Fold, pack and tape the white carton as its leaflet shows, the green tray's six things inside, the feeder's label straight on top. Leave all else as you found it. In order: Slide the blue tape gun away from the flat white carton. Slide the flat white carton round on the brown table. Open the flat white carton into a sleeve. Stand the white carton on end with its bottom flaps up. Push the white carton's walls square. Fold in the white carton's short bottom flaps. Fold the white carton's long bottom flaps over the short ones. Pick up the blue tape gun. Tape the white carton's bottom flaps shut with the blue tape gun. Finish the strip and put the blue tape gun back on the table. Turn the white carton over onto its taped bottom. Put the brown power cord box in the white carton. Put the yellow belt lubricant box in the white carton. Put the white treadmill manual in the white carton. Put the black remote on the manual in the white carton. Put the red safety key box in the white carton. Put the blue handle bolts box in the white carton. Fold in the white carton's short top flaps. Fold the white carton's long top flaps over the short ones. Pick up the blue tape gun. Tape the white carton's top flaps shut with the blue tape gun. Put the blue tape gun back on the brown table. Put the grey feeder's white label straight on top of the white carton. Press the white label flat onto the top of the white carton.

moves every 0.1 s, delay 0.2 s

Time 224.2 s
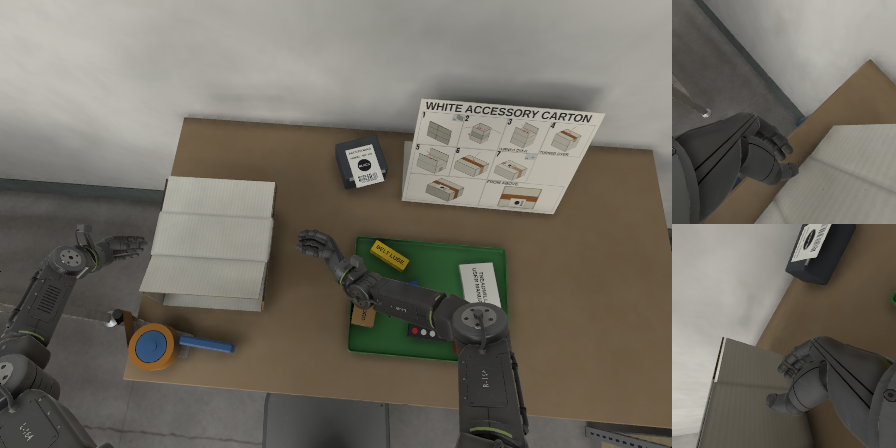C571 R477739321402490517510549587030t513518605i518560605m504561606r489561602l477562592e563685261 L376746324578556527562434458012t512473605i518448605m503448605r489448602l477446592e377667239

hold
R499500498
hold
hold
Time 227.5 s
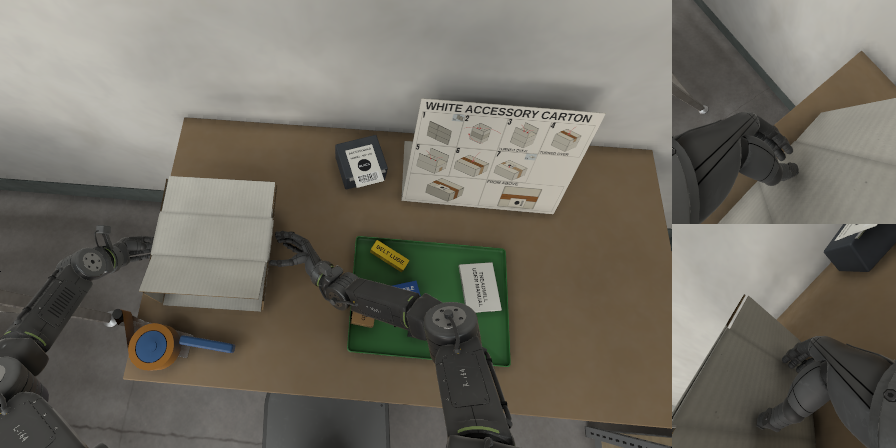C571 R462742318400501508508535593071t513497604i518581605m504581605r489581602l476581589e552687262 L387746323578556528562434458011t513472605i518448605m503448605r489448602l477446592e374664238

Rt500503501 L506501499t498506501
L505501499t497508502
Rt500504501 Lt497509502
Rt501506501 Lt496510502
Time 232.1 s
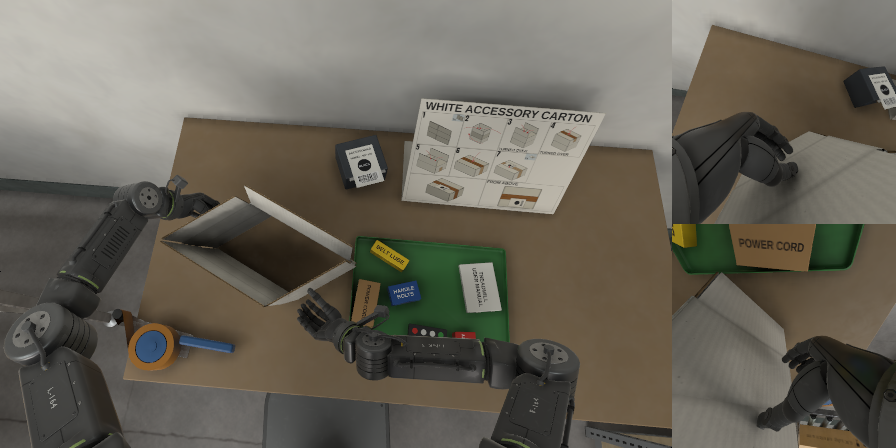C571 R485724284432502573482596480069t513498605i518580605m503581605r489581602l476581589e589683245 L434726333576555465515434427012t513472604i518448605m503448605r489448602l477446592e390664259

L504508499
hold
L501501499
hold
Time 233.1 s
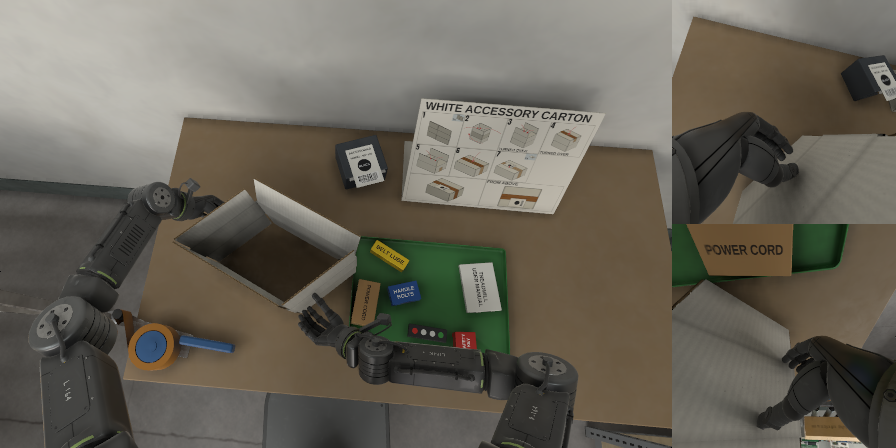C571 R486730282435503576476594475070t512498605i518580605m503581605r489581602l476581589e589686240 L437732333574555462512433426013t513473604i518448605m503448605r489448602l477446592e395667262

R520476476 L482475522
R521465475 L481464523
R517462479 L485461518
R512465485 L489464512
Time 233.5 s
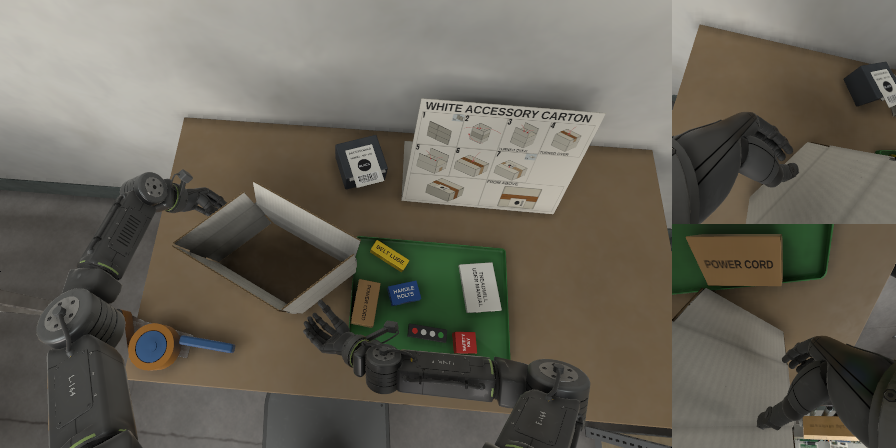C571 R490727277435503576476594475070t512498605i518580605m503581605r489581602l476581589e593684237 L432729338574555462512433426013t513473604i518448605m503448605r489448602l477446592e399666265

R507476491 L494476506
L497486502
L499494500
hold
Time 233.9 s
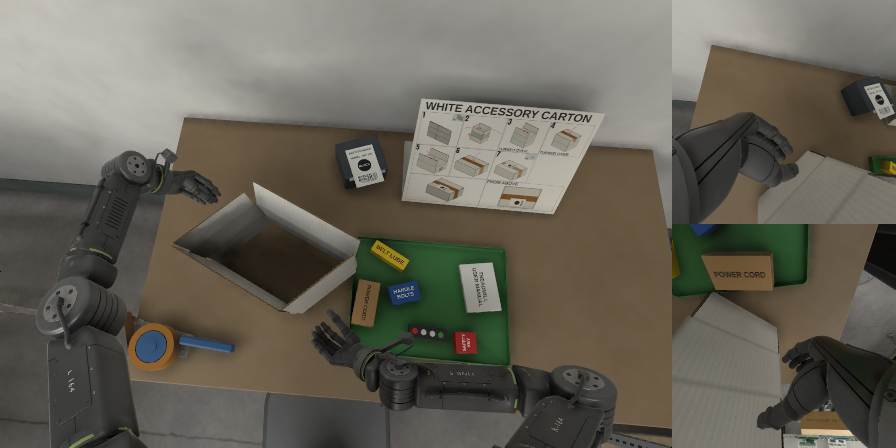C571 R495716272435503576476594475070t512498605i518580605m503581605r489581602l476581589e599679235 L428718343574555462512433426013t513473604i518448605m503448605r489448602l477446592e401660269

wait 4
R499500499 L500499498
hold
hold
R500500499 L500499498
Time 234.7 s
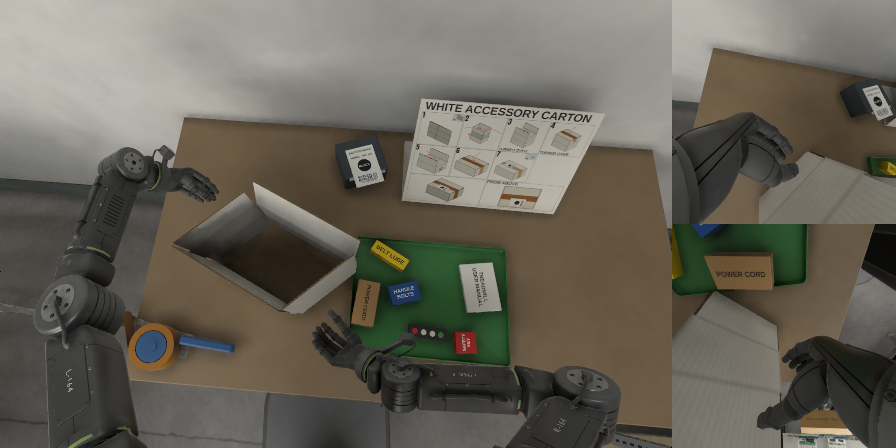C571 R495715271435503576476594475070t512498605i518580605m503581605r489581602l476581589e600678235 L428717344574555462512433426013t513473604i518448605m503448605r489448602l477446592e401660269

hold
hold
R507500503502500499500t500504499i500494500m500495500r500495500l500496502 L496497498503498498500t500506500i500494500m500494500r500494500l500494500
R516500508505500497500 L491496497506495495500t500512500i500488500m500488500r500490500l500488500
R529500517510499494500t500504500i500494500m500495500r500495500l500496502 L485495496510491490500t500516500i500484500m500485500r500485500l500486500
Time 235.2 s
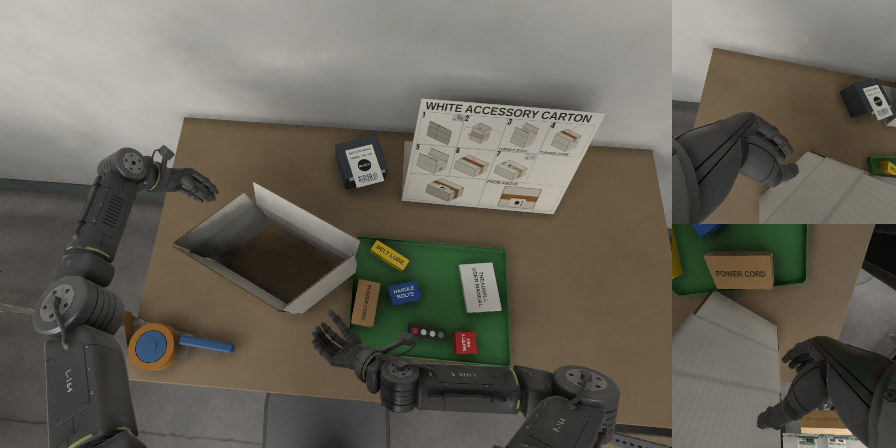C571 R495715271435503576476594475070t512498605i518580605m503581605r489581602l476581589e600679235 L428716344574555462512434426013t513473604i518448605m503448605r489448602l477446592e401660269

R542500525515498491500i500498500m500499500r500496500l500497501 L479493495513487486500t500517500i500484500m500483500r500484500l500486500
R555500535522497487500t500511500i500494500m500497500 L474492493516483483500i500489500r500488500l501491500
R564500543528495484500t500503500i500499500 L469492492518480481500r500493500e464516456
R565500548535492481500t500508500i500495500m500497500 L465494490519477481500l501498500e466516452
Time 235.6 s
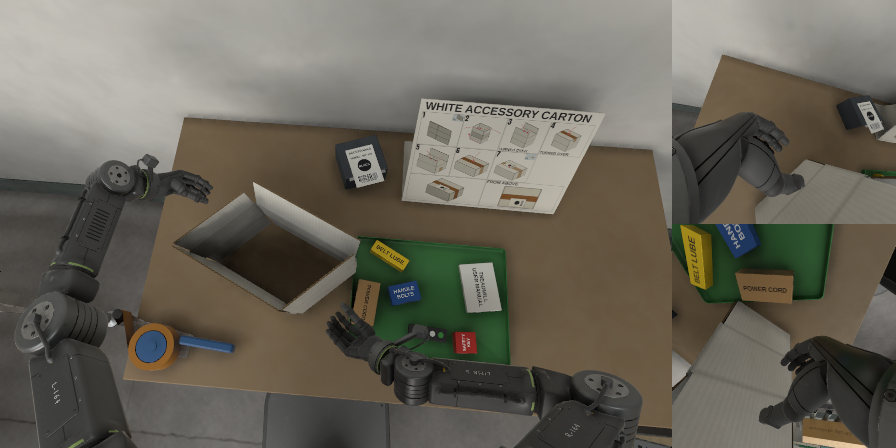C571 R504715277434499575482597486060t512502605i518574605m503576605r489575602l477575592e604674233 L423715344583550475513440421047t513490604i518431605m503431605r489431602l476430592e393662263

R561501549540489478500t500498500i500502500m500499500 L462497488517475482500l500498499
R549501547544485476500t500498500 L462502483513475487500
R536501543546481473500 L463507478509477492500
R519501535546478470500 L469512473507482498500
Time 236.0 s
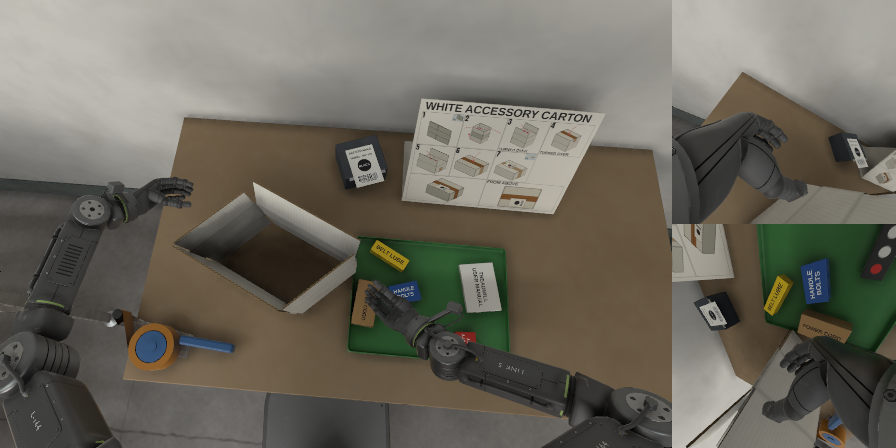C571 R525715294424484563504596529052t512508605i518572605m503573605r489574602l477574592e612664226 L412713341594533509524454415056t513495604i518427605m503427605r489427602l478427592e380668245

R505501528545476468500 L476516468507488503500
R492502521543475467500 L487519463509497507500
R484504516542474466500 L498521458513506510500
R478510511540472465500 L510522457517515511500
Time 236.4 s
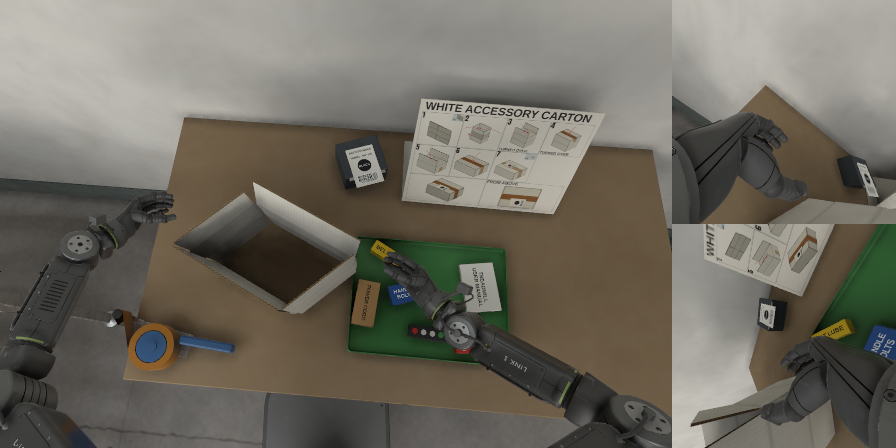C571 R529715303408486537517571569054t512506604i518573605m503573605r489574602l477574592e610668224 L404717334591532525537460416056t513495604i518427605m503427605r489427602l478428592e375669234

R475517508539472464500 L518521458520520511500
R476525505534473465500 L522519461520522509500
R478530503530476468500 L523517465519522507500
R483528502523481474500 L520513471516519506500e511518489
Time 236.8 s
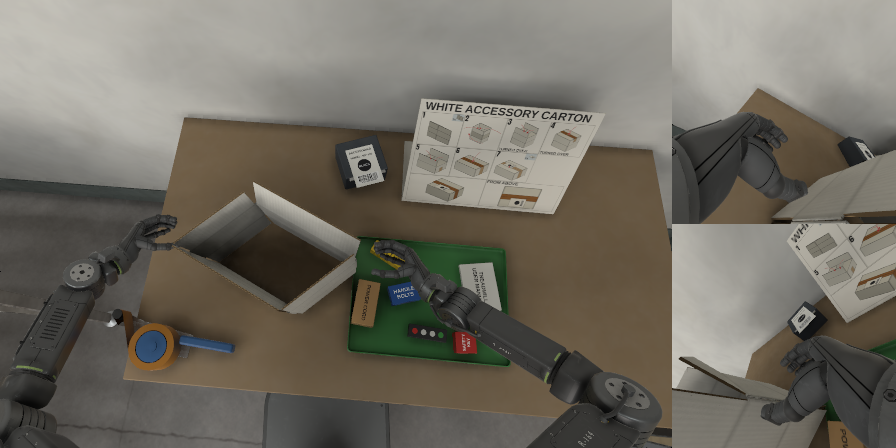C571 R522719306401513508511528595054t512506604i518573605m503573605r489574602l477574592e607670232 L406724321590539518528479406056t513495604i518427605m503427605r489427602l478428592e374674223

R488522501517486481500 L516510477513515504500e509513493
R493514500510492488500 L511506485509510503500
R497507499
hold
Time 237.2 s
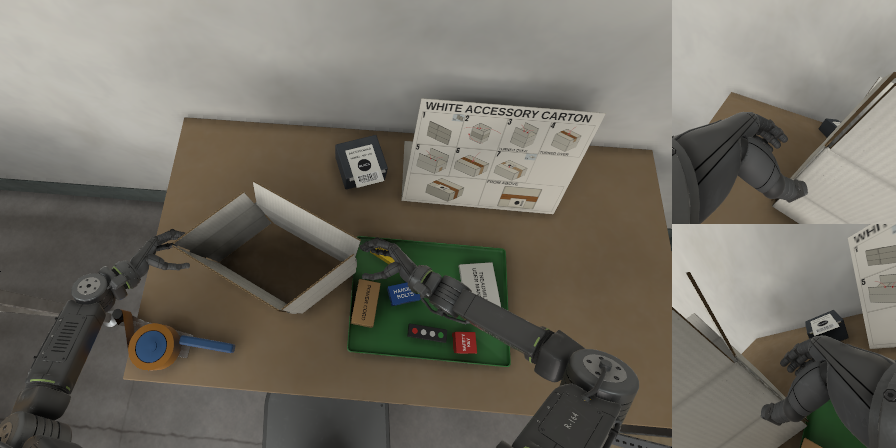C571 R516728306408539495495502600054t512506604i518573605m503573605r489574602l477574592e602671241 L412729312590542508510497400056t513495604i518427605m503427605r489427602l478428592e377680218

hold
hold
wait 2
R497499499 L505499499
R492499498 L510499499
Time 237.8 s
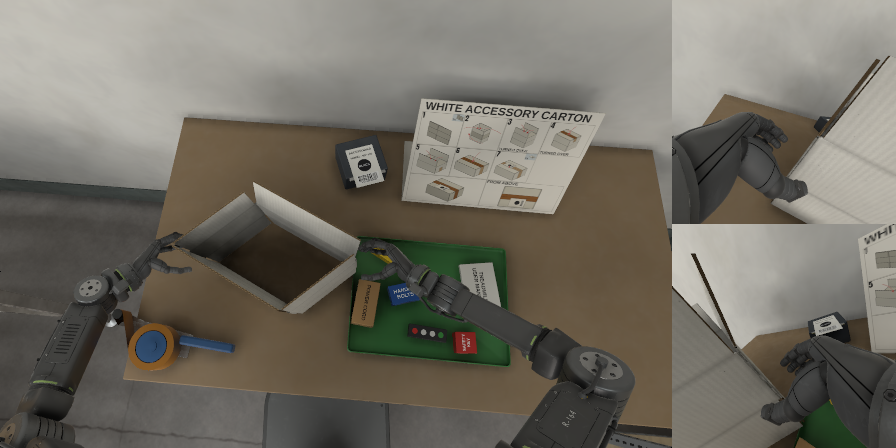C571 R516730306410542494493500600054t512506604i518573605m503573605r489574602l477574592e601671242 L413729311590543506506500400056t513495604i518427605m503427605r489427602l478428592e378681218

R483499498 L518499500
R476499497 L524499501
R471500496 L527499501
R469500495 L527499502
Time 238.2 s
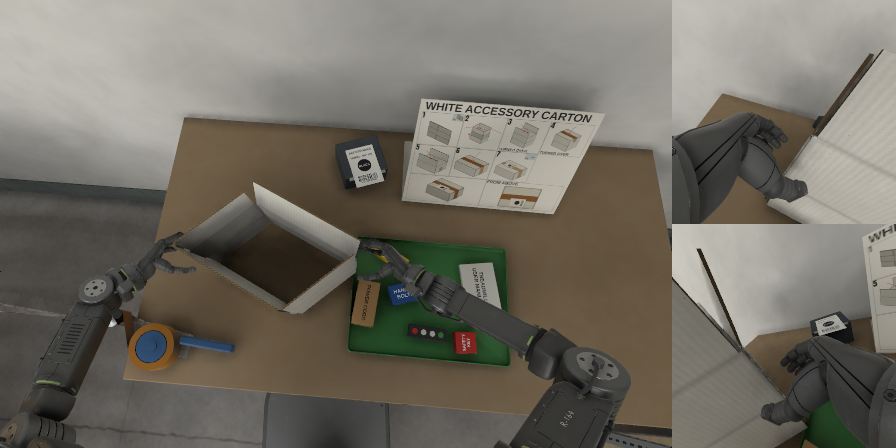C571 R513730306410542494493500600054t512506604i518573605m503573605r489574602l477574592e600673242 L417729311590543506506500400056t513495604i518427605m503427605r489427602l478428592e378681218

R472500493500501500500 L521500502500501500500
R475499491 L514499503
R478499490500502500500 L507499503500502500500
R480499490501502500500 L504499502500502500500
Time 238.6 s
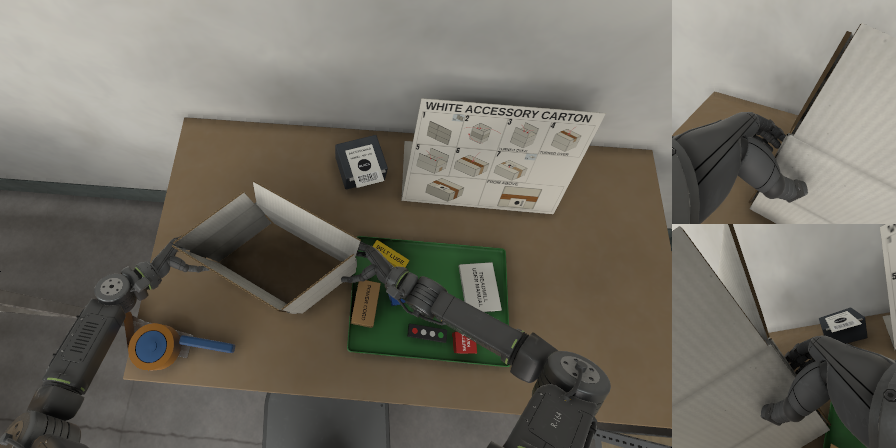C571 R503730305410543494494500600055t512506604i518573605m503573605r489574602l477574592e595681239 L425729312590543505506500400056t513495604i518427605m503427605r489427602l478428592e380683219

R481499490501502500500 L504499502500502500500
R481499491500502501500 L505499503500502500500t500499500
R481500491500502501500t501502500i500498501 L509499503i500502500
R482500493 L511499503t500497500i500503500
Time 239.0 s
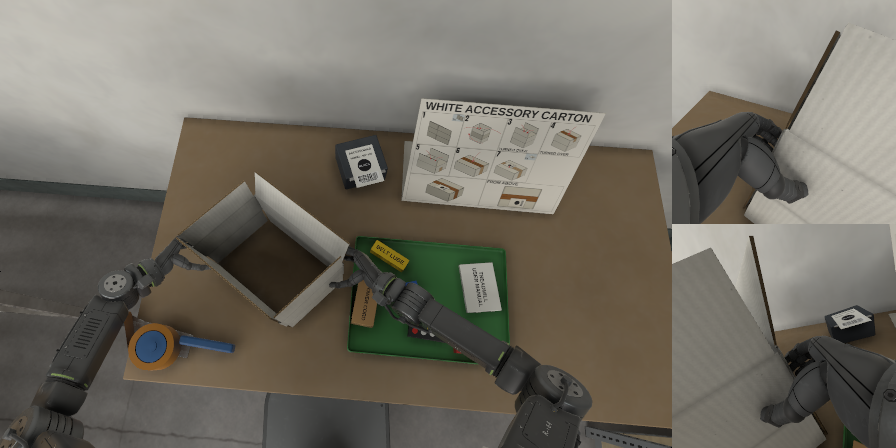C571 R497730302410543496495500600058t512504604i517575605m503573605r489574602l477574592e591687235 L426729313590543504504500400058t513496604i518425605m503427605r489427602l478428592e380683220

R485500494t501504500i500496501 L512499502t500496501i500505500
R489499496t501508500m500499500r500495500l500497500 L511499501t500492501i500504501m500501500r500504500l499501499
R493499497t501511500i500494500m500498500l500496500 Lt501488501i500506501m500503500l499501499
Rl500497499 Lt501489500l499501499
